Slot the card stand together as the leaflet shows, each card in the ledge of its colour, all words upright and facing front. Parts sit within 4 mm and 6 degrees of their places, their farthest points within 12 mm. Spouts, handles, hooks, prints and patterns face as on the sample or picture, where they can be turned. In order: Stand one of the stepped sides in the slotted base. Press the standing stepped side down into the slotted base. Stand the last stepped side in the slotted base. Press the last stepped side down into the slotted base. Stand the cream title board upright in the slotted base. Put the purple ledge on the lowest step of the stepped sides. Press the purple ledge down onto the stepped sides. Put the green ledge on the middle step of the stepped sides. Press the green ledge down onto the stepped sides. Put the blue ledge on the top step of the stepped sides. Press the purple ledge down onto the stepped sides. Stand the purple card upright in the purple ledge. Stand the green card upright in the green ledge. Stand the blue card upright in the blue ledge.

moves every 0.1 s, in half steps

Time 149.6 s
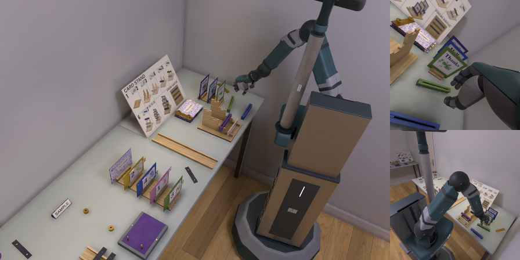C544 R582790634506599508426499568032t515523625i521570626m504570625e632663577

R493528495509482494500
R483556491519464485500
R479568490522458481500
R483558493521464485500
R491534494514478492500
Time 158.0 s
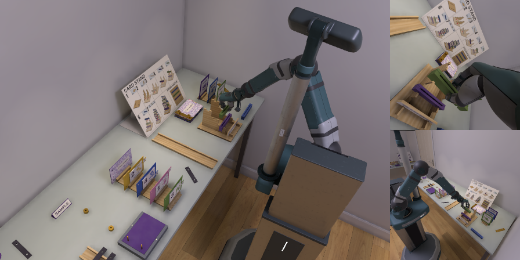C544 R555780583516596524418499558013t516532624i520559626m504561625e605664507

hold
hold
R481512527502500502500
R463524550
R460534556501502504500
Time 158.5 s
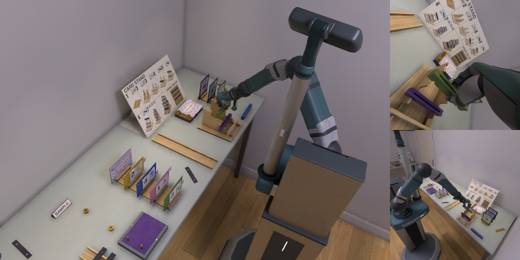C544 R550784589516596524419498558013t516532624i520559626m504561625e603668510

R468534541
R484534522t500516495
R495532507
R500522502502500500500
hold
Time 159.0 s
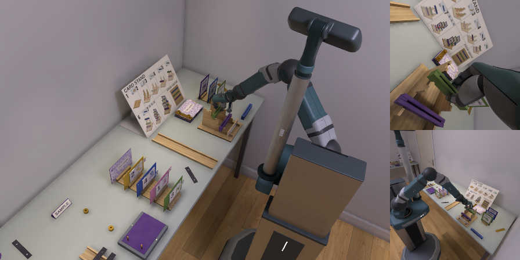C544 R547791593514596525419497559013t515532624i520559626m504561625e599676516

hold
hold
hold
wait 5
R500506498502496498500
R498512498505492495500
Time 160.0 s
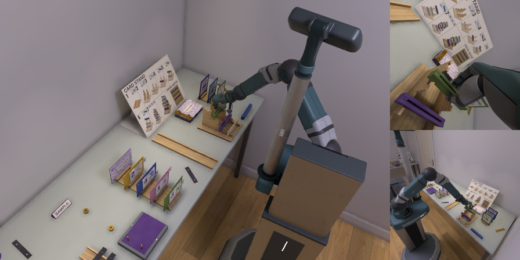C544 R547791593514595526419496558013t515532624i520559626m504561625e599676516

R498514498505492495500
R500510500
R500508498
R500508498
R500510500
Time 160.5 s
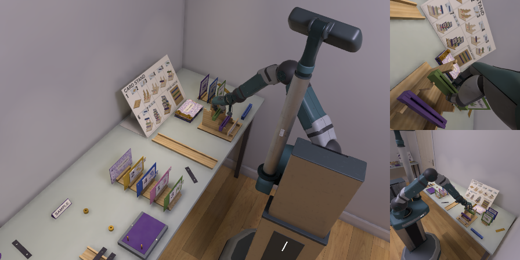C544 R547794593515595529416497555013t515532624i520559626m504561625e598678517

R500512500
R500512500
R500510498
R500508500
R502506500
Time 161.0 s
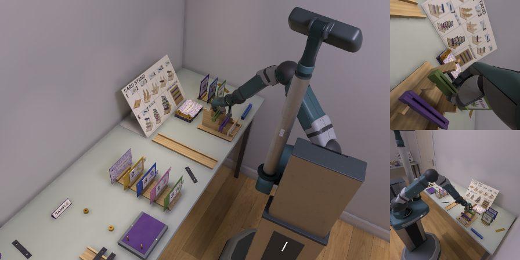C544 R547796593515595529416497555013t515532624i520559626m504561625e597679518

hold
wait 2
R502504500
R502508500
R502510500
R500510500
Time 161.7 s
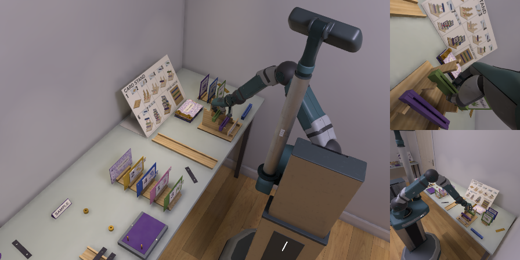C544 R547797593515594529416497555013t515532624i520559626m504561625e597679518

R500510500
R500512498
hold
R500510498
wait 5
R502504500t501508498i500494498m500498499
